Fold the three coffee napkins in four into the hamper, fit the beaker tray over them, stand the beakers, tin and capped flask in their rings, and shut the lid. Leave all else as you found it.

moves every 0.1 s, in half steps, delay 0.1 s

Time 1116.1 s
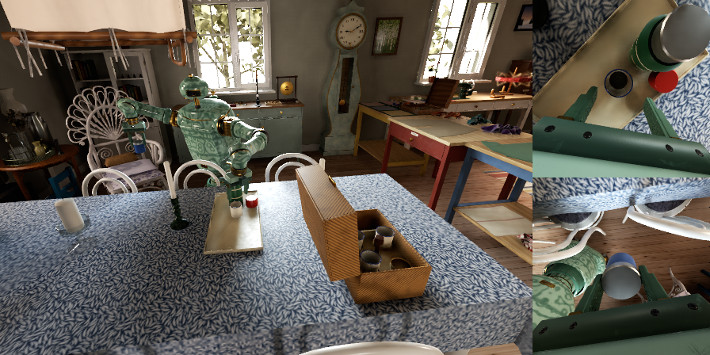C526 R309613603500600500402500479056e274565666 L462644495488598517580500560076e490593556

L494512500500504500500
hold
hold
L498512504
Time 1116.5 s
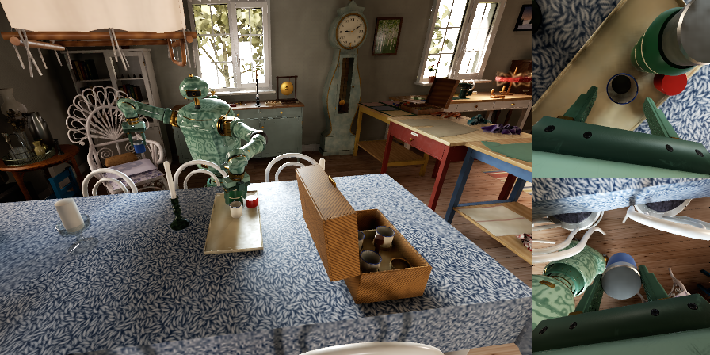C526 R309613603500600500402500479056e274565666 L461648495488598517582500557076e488595555

L496526506
L496532508
L496532510
L496532510
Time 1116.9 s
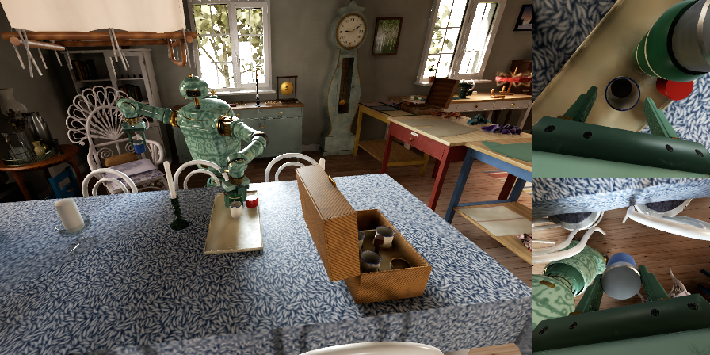C526 R309613603500600500402500479056e274565666 L460653496488598517582500557076e489597555

L496528508498498502500
L498518506
L500504502500500500500
hold
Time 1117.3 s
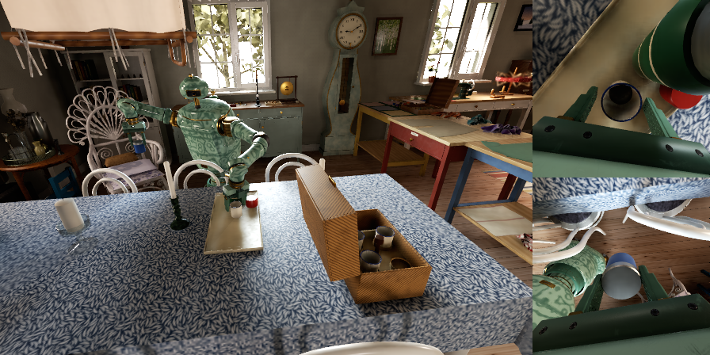C526 R309613603500600500402500479056e274565666 L459659497488598516582501558076e490598556

hold
L500500502500500500494
hold
L500498502500500500494
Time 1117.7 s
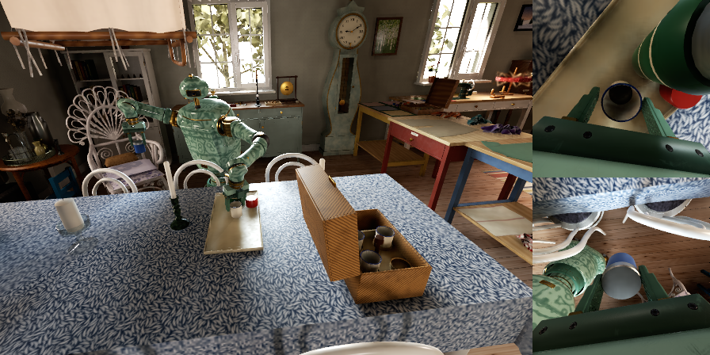C526 R309613603500600500402500479056e274565666 L459659497488598517582500558070e490598556

hold
L500498500500500500494
hold
L500500500500500500494
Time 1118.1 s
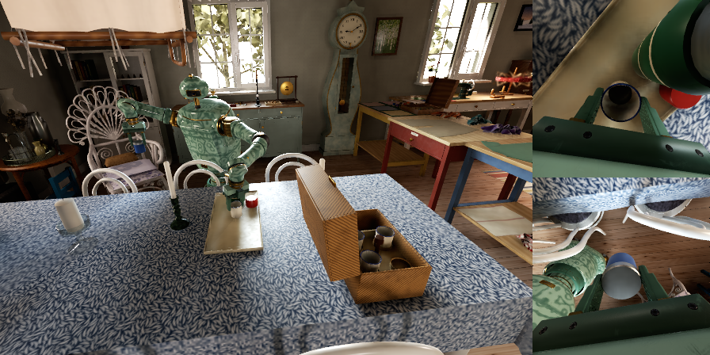C526 R309613603500600500402500479056e274565666 L459658497488598517582500558058e490598556

hold
L500500502500500500494
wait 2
L502486500
L504470500
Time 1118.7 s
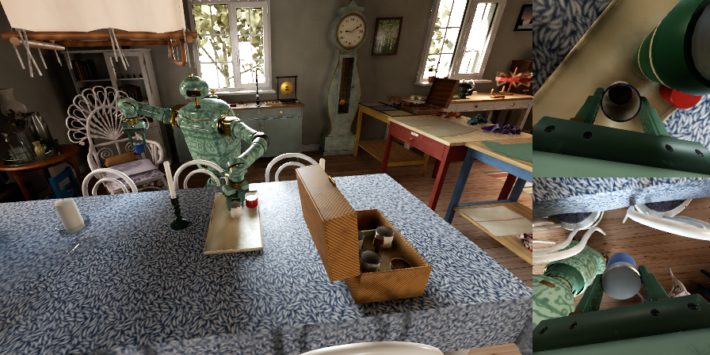C526 R309613603500600500402500479056e274565666 L459658497488598517582500558057e490598556

L506462500
L508460500500498500500
L524452501500488500500
L540442504500478500500
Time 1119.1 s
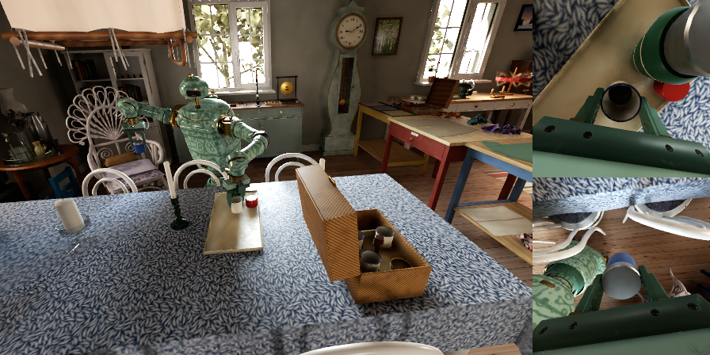C526 R309613603500600500402500479056e274565666 L461650497488598517581500559057e490597556

L548436506500472502500
L548436508500472502500
L539446514500474500500
L531456521502476498500
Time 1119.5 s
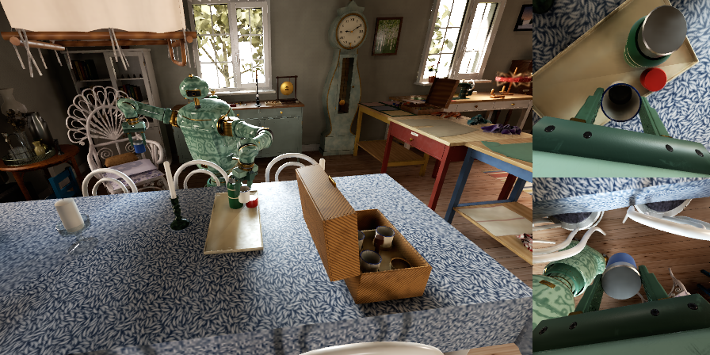C526 R309613603500600500402500479056e274565666 L471637498484598513567501574057e495593560

L525462525502478500500
L525462525500478500500
L525460525500478500500
L523464525500478500500
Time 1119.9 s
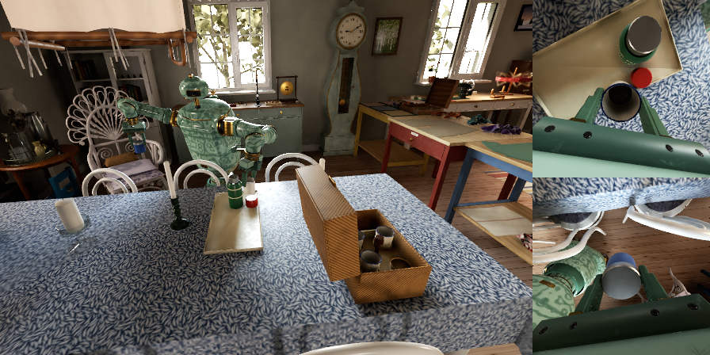C526 R309613603500600500402500479056e274565666 L476629503483598510553501585057e501592565

L513478515502486500500
L504492506
hold
hold
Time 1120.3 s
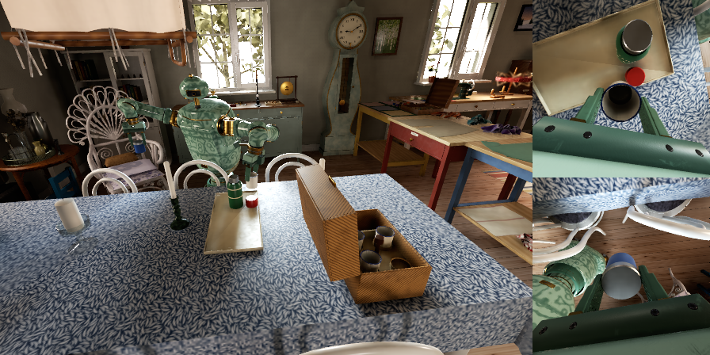C526 R309613603500600500402500479056e274565666 L479625505482598510546500589057e504591568

L511482512498490500500
L517466523498480500500
L500464536500478502500
L474470543502478502500
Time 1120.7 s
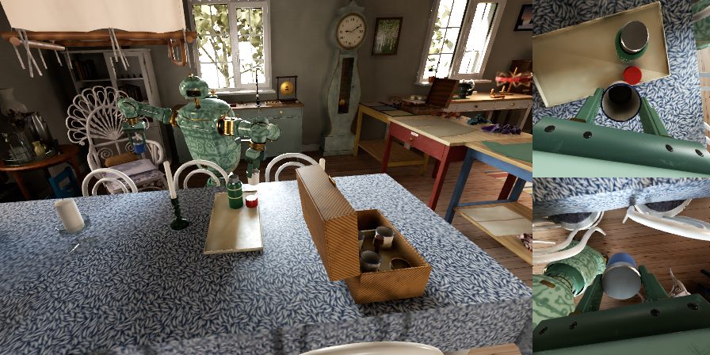C526 R309613603500600500402500479056e274565666 L480620509480598507536501593057e507591572

L460472546502476500500
L460472546502476500500
L460472548502476502500
L460474548502476502500
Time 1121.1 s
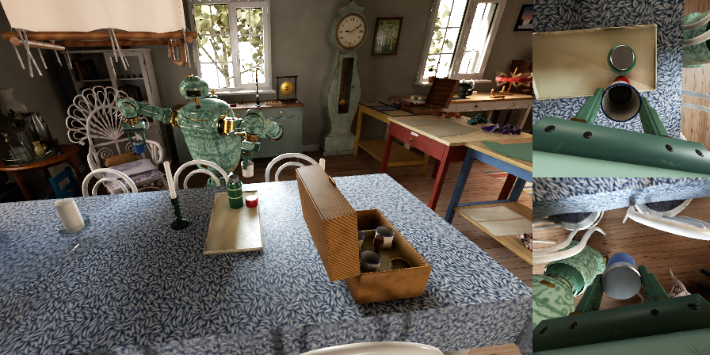C526 R309613603500600500402500479056e274565666 L473615518480598504521501598057e510592575

L464476544500478502500
L468478537500480500500
L457482534502482500500
L435490527502486502500
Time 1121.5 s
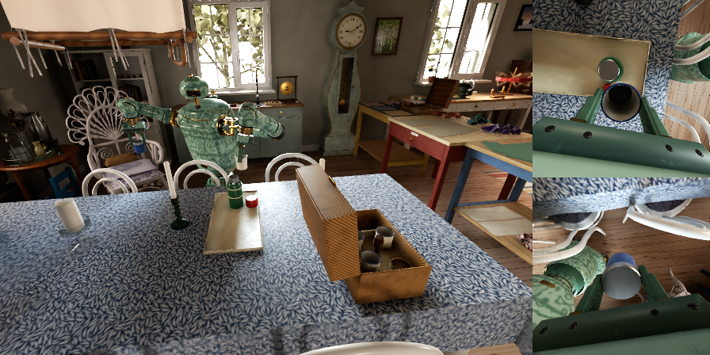C526 R309613603500600500402500479056e274565666 L464610527480598500503501600057e512592578

L419496520500490502500
L413498518500490500500
L429498515502492500500
L462498510500496502500
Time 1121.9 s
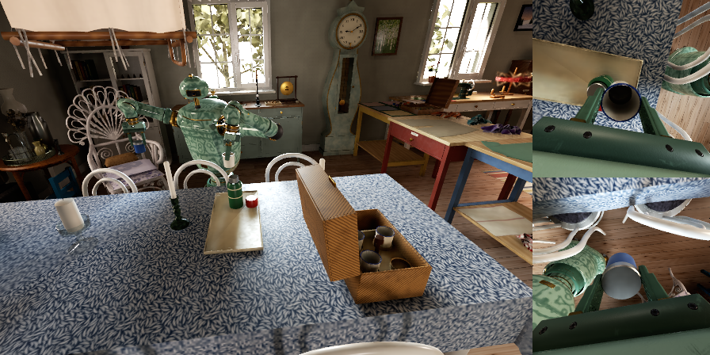C526 R309613603500600500402500479056e274565666 L448610531480598499496500600057e508591574

hold
hold
hold
L464500508500494500500
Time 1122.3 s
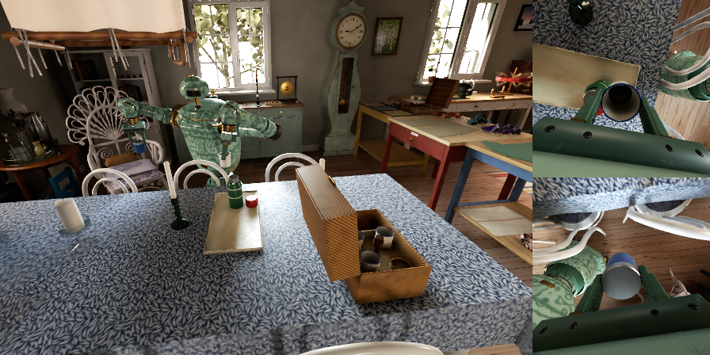C526 R309613603500600500402500479056e274565666 L446609531479598498495501600057e507590572

L429500515500490500500
L411498518500490500500
L413498518500490500500
L415498520500490502500
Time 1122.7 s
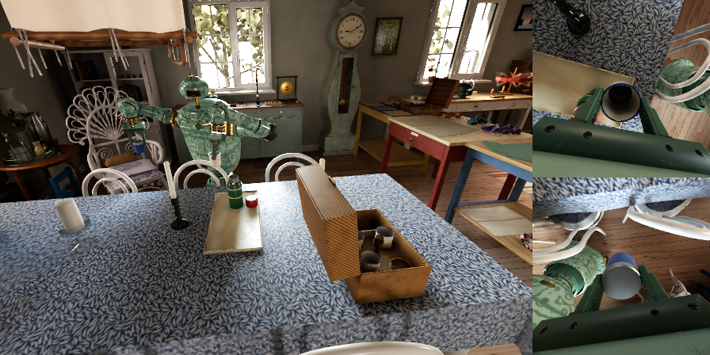C526 R309613603500600500402500479056e274565666 L429610535480598497487501599057e499589563

L415498520500488502500
L413498520500488502500
L419498518500490502500
L450498512
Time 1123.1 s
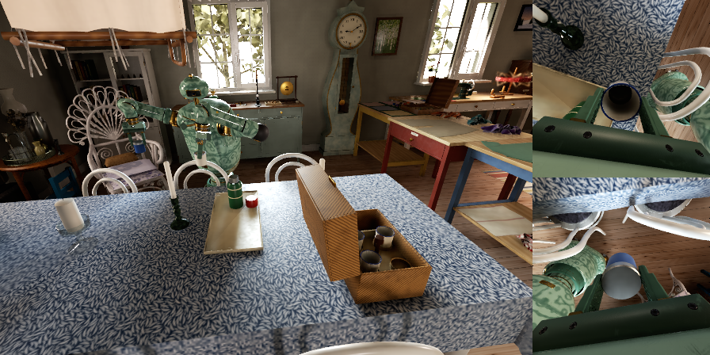C526 R309613603500600500402500479056e274565666 L412610538480598495479500598057e490586556

L484498505
hold
hold
hold
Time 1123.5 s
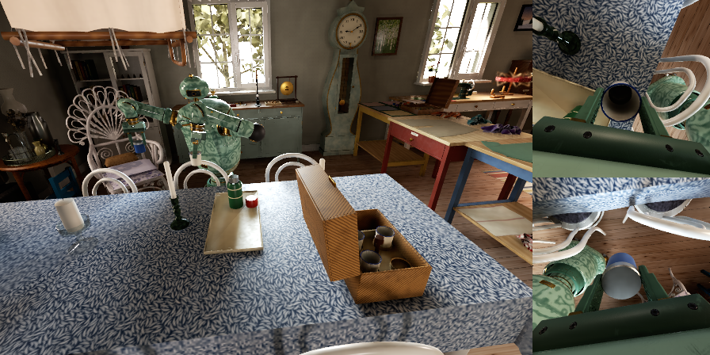C526 R309613603500600500402500479056e274565666 L408610539479598495478500598057e485586553

B495503503
B486507509
B477512516
B468516522
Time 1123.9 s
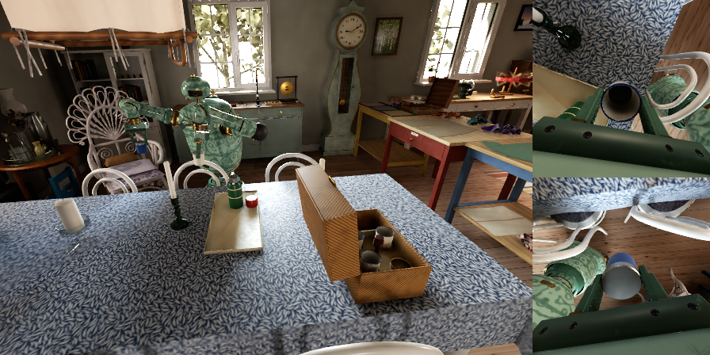C526 R313614603500600500403500477056e276565666 L414610541480598495477500597057e489586556

B460520527
B454523531
B450526534
B447527536
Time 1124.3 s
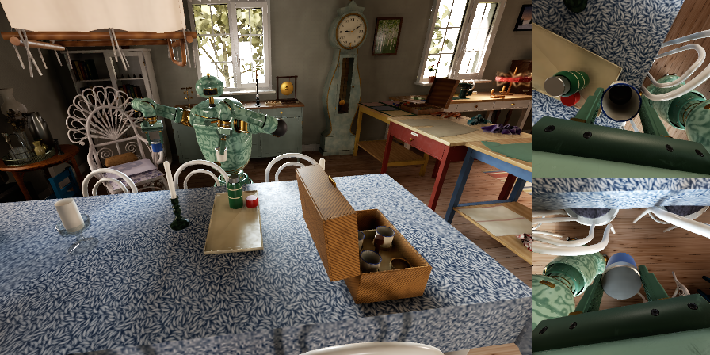C526 R341613607500600500405500468056e299565665 L448610555480598493467500594057e522586577

L500498502 B446526536
B448525535
B452524532
B458522528
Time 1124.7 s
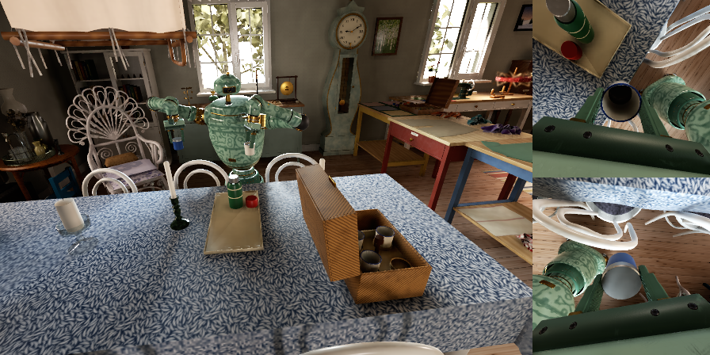C526 R367613612500600500409500459056e317565666 L477609571481598491459500591057e546586597

B465518524
B474514518
B483509511
hold
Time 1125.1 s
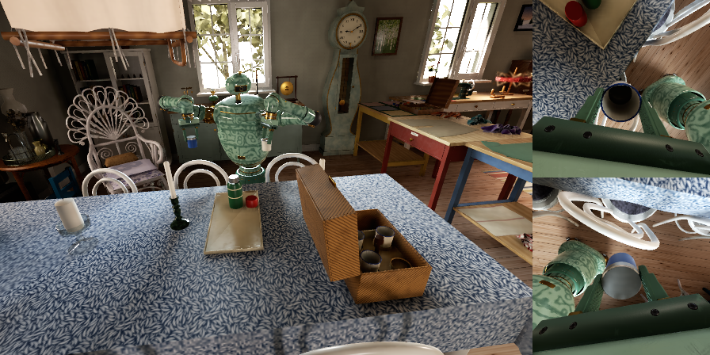C526 R384613618499600500412499453056e333565668 L497609583481598489453501588057e566586615

L498498498502500498500 B498503501
B499506501
B499509501
B498513501
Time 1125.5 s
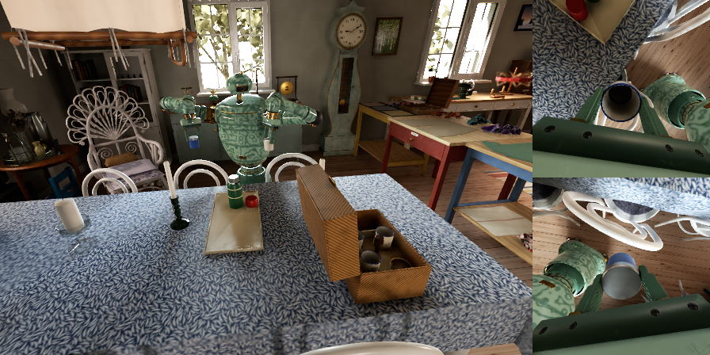C526 R388613617500600500412500453056e337565668 L501609583482598490452500588057e570585617

L500500502 B497518501
B496521502
B495525502
B495529503
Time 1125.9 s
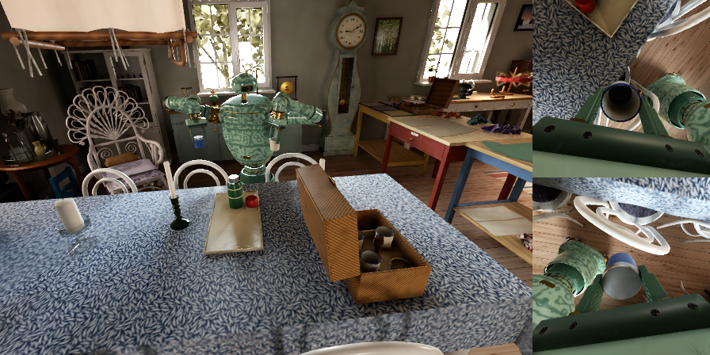C526 R397613616500600500412500452056e346565667 L511610583482598490452500588057e580585617

B494533503
B493536503
B493539503
B492542504
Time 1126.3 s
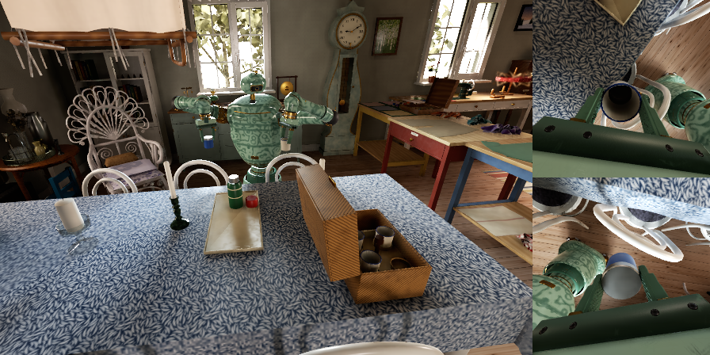C526 R411613614500600500413500451056e358565665 L525610582482598490451500587057e592585617

B491545504
B491548504
B490550505
B490552505
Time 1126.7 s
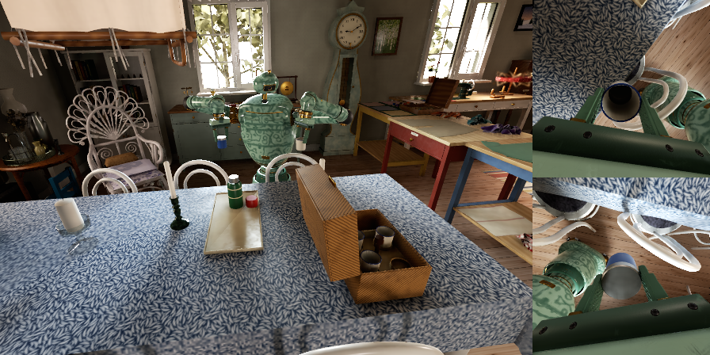C526 R433613612500600500413500450056e378565661 L547610581482598490450500587057e613585616

B490555505
B489556505
B489557505
B489559505
